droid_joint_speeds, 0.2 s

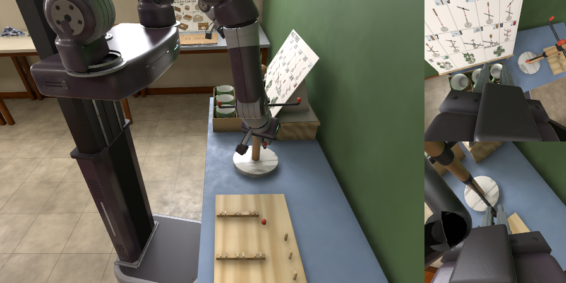R joints -8 45 53 73 -77 -33 14, 440 -12 207, 18 56 -81, 96 -28 1, 12. L joints 71 31 30 113 -92 -45 9, 309 433 351, 68 -18 -71, -25 -97 1, 26. Torso joints 931. Base. Camera 446 -699 686, -20 79 -58, 97 22 -4

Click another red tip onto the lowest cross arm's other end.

[0.00, 0.05, 0.00, -0.04, 0.01, 0.00, -0.01, 1.00, 0.00, 0.00, 0.00, 0.00, 0.00, 0.00, 0.00, 0.72, 0.000, 0.000, 0.000, 0.00]
